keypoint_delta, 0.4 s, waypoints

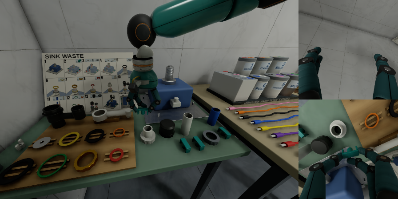R -17 207 312, 1 100 7, -96 -1 28, 19, tips 0 -19 144, 12 30 147, -12 3 140. L -145 -618 117, -77 10 63, 20 97 10, 126, tips 0 75 145, 12 -74 147, -12 -74 147. Base. Head -27 29. Camera 283, 0 48 88, 100 0 0

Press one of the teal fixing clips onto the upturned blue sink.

R492501544496499496537500509t500522491i500465487m500498499 L499500500
